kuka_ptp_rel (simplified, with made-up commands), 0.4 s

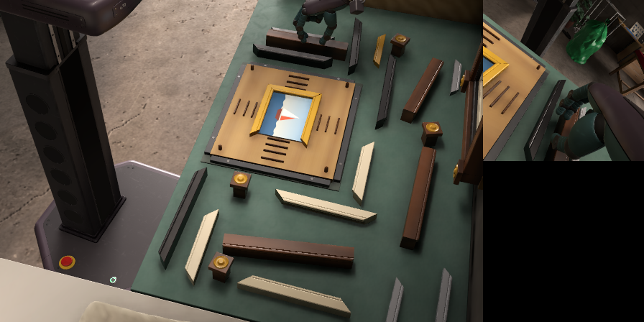R joints -24 80 14 50 1 88 -156, 474 281 74, -5 -1 -100, -99 -12 5, 29, tips 15 25 124, 24 69 126, 6 69 125, -10 40 66, -21 39 59. Torso joints 852. Base. Camera 783 -933 1043, -25 61 -75, 92 38 0

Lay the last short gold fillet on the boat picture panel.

PTP_REL {A1 -0.13, A2 0.51, A3 -0.02, A4 -0.90, A5 0.00, A6 0.48, A7 0.04}
GRIP(28.7)
SET_base({forward 12.9, left 6.2, turn_left 0.00})
